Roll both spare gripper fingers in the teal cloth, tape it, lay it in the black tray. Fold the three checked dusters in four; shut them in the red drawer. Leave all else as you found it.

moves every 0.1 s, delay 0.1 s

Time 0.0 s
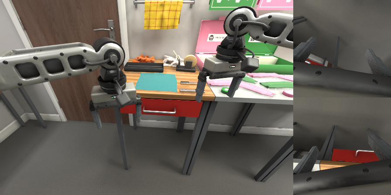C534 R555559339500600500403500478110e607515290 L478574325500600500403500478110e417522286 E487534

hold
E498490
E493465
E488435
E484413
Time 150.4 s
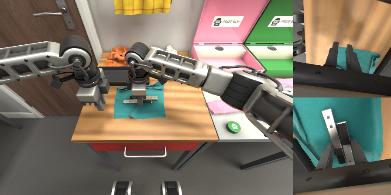C552 R492610333500600500500500400037e558558302 L459597317500600500500500600018e393540287 E500552

hold
hold
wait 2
R500493500
R501486500 L501500500
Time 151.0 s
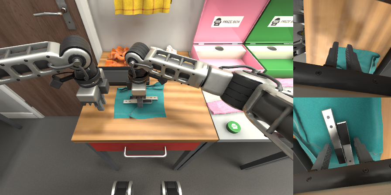C552 R493610333500600500500500400050e558558302 L459597317500600500500500600018e393540287 E500552

R503484499 L502501500
R506486496 L504501500
R512490491 L509503500
R518493486 L513504500
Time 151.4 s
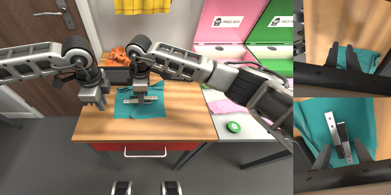C552 R494603332500600500500500400050e559556303 L460597317500600500500500600018e393541288 E500552

R523496483 L517505500
R526497482 L518505501
R527498481 L518506501
R525499482 L517505501
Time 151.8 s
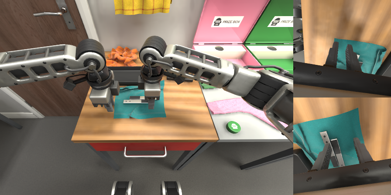C552 R505602324500600500500500400050e570557301 L467600317500600500500500600018e399543292 E500552

R515499489 L511503500
R505500496
hold
hold
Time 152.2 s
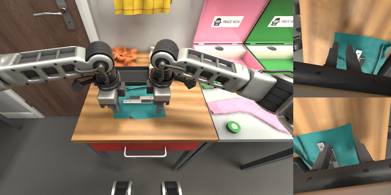C552 R510601320500600500500500400050e578557298 L471601317500600500500500600018e403544294 E500552

R499504497500500500472 L504505499500500500504
R499508494 L508510497
R499511493 L509511497
R499510494 L508510497
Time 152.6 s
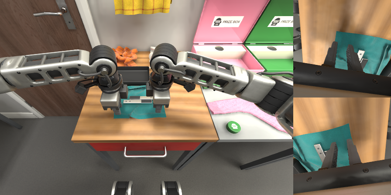C552 R510604319500600500500500400022e578559298 L473604317500600500500500600022e404545295 E500552

R499509496 L506510498
R499508498 L504509499
R500507499 L502507500
R500507500 L501507500
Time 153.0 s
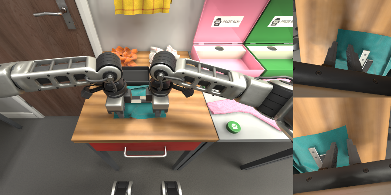C552 R509607317500600500500500400022e578561297 L475608316500600500500500600022e406548296 E500552

R500507500 L500507500
R500506500 L500506500
R500504500 L500504500
hold
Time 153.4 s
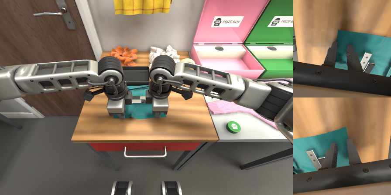C552 R509610317500600500500500400022e578562296 L475610316500600500500500600022e407549295 E500552

R500500500
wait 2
R500501500 L500501500
hold
R500502500 L500502500
hold
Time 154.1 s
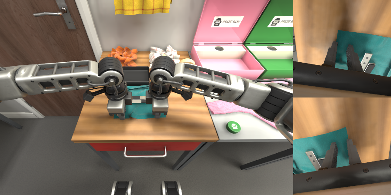C552 R509611317500600500500500400022e578562296 L476611316500600500500500600022e407549295 E500552

R500502500
hold
L500503500
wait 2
R500502500500500500490 L500502500500500500490
R500502500500500500490 L500502500500500500490
R500502500500500500490 L500502500500500500491
R500502500500500500494 L500503500500500500494
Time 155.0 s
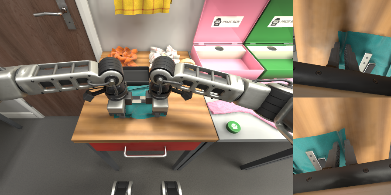C552 R509611317500600500500500400012e578562296 L476611316500600500500500600010e407549295 E500552

R500502500500500500494
L500502500500500500495
R500503500499500500495
hold
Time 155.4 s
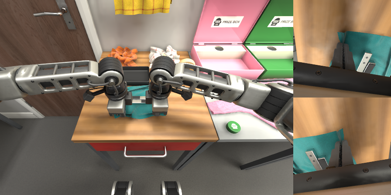C552 R509611317500600500500500400003e578562296 L476611316500600500500500600002e407549295 E500552

R500502500 L500503500
hold
hold
hold
L500502500
hold
hold
L500503500
hold
hold
L500502500
hold
L500503500
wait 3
R501501498 L499502498
R502501497 L498501497499499500500
R503500496501500500500 L498501495
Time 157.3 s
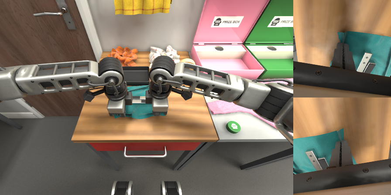C552 R509611317500600500500500400002e578562296 L476611316500600500500500600002e407549295 E500552

R503499495 L498500495
R503499495 L498499495
R502499495 L498499495
R501499494 L499499494
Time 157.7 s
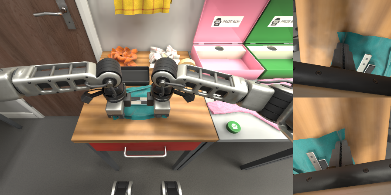C552 R511610315500600501500501400002e580562295 L475610314500600500499500600002e405549295 E500552

R501499492 L499500492
R501500491 L499500491
R500500490 L500500491
R500500490 L500500491
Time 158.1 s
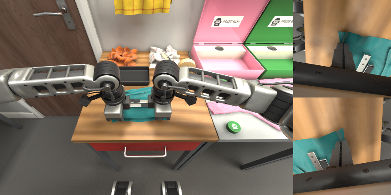C552 R511610312500600501500501400002e581563294 L474610311500600500499500600002e404550294 E500552

R501500489 L500500491
R501501489e500506496 L500500491e498509495
R500501490e499510494 L500501491e499517492
R500500490e497513493 L499501490e499518490
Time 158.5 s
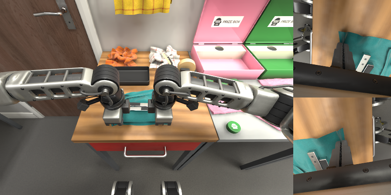C552 R511610307500600501500501400002e581564293 L474610307500600500499500600002e404551293 E500552

R500500490500500499500e497513492 L499500491e499516491
R500500494e498509495 Le500510495
hold
hold
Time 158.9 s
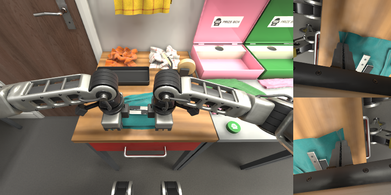C552 R511610304500600501500501400002e580569290 L474610304500600500499500600002e403558289 E500552

hold
R501497501499500500500 L500497500499500500500
R501494501497500500500 L500494501498501500500
R501492502497500500500 L500492502498501500500
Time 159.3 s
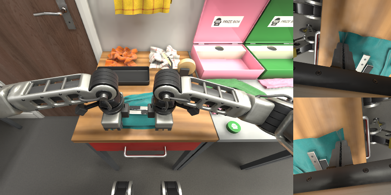C552 R511609304500600499500499400002e580569291 L474609304500600498499502600002e404557290 E500552

R500492503497500500500 L499492503498500500500
R500492504496500500500 L499492504497500501500
R500492505495500500500 L499492505495500501500
R501492506494500500500 L500492506494500500500
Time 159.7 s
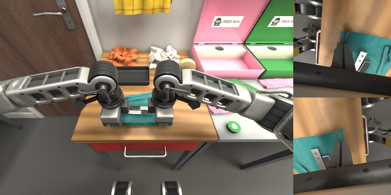C552 R511606305500600495500495400002e580568292 L474606305500600495500505600002e404556291 E500552

R501492506494500500500e499490507 L500492506494500500500
R500494506495500500500e500487508 L499493506495500500500
R500495506496500500500e499488507 L500494506495500500500
R500495506495500500500e499490506 L500495507495500500500
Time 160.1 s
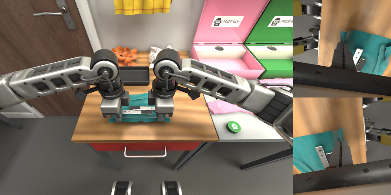C552 R511603308500599486500486401002e579564294 L474603307500599487500513599002e406555292 E500552

R501496507495500500500e499490506 L500496507496500500500
R501496507496500500500e498491506 L499497507496500500500
R500497507495500499500e498491506 L499497507495500500500
R500498508494500499500e496490507 L500498508494500501500
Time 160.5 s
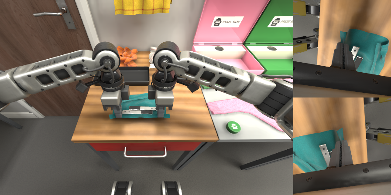C552 R511601310499598480500480402002e578560297 L474601310500598480500520598002e407554294 E500552

R501498509494500500500e496490506 L500498509494500501500
R501499509494500500500e495492505 L500499509493500500500
R500500509493500500500e494492505 L499500509493500500500e507493506
R500502509493500500500e493493505 L499502509494500500500e506492507
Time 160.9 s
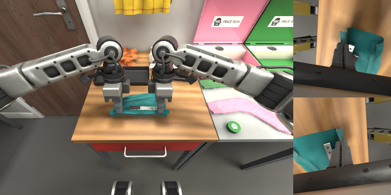C552 R511600314500596471500471404002e576556300 L474600314500596470500530596002e411553296 E500552

R500503509494500500500e493493505 L500503509495500500500e507493506
R501504508495500500500e493494505 L500504508495500500500e508495506
R501505508495500500500e493494504 L500505508495500500500e508495506
R500506508496500500500e493495504 L500506508496500500500e508496505
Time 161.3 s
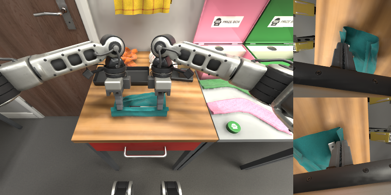C552 R511601318500592462500462408002e573553302 L474601318500593462500538593002e414550299 E500552

R500506507497499499500e493496503 L499507507497500500500e507497504
R500507507498500499500e493496503 L499507506497500500500
R501507506498500500500e495497502 L499507506
R501504504e497499501 L499505504
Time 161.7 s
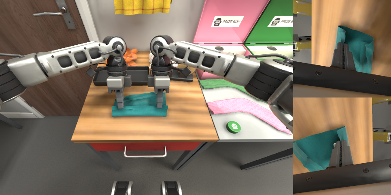C552 R511604321500590457500457410002e570551303 L474604321501590457500543590002e417549301 E500552

Re499499501
hold
hold
R500501500503500500512 L500500500502500501512
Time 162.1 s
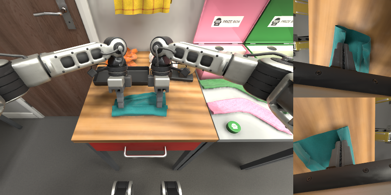C552 R511605322500590456500456410002e569550304 L474605322501590457500543590002e418549301 E500552

R500501501506500500500 L500500501505500501500
R500501501507500500500 L500500501506500500500
R499501501508500500500 L500501501507500500500
R499501502509500499500 L500501502509500500500
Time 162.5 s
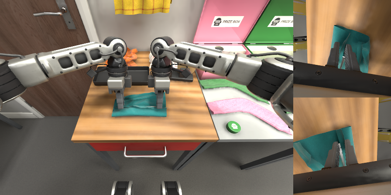C552 R511605322500593462500462407014e571550303 L474605322500592462500538592014e416549300 E500552

R500501503511500500500 L501501503511500500500
R500501503511500500500 L500501504511500500500
R500501504511500500500 L500501504511500500500
R500501505511500500500 L500501504511500500500
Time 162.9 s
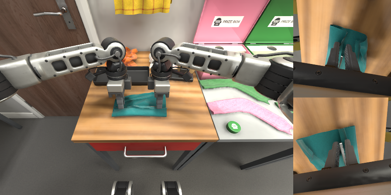C552 R511606323500597477500477403014e575549303 L474606323500597476500524597014e413548299 E500552

R500501505510500500500 L500501505510500500500
R500501505509500500500 L500500506509500500500
R500501505508500500500 L500500506508500500500
R500500506506500500500 L500500505506501500500
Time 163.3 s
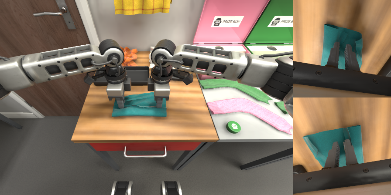C552 R511606326500600492500492400014e577548302 L474606325500600491499509600014e410547298 E500552

R500499506504500500500 L500500505504500500500
R500499505503500500500 L500499505503500500500
R500497505502500500500 L500497505502500500500
R500493505 L500493505
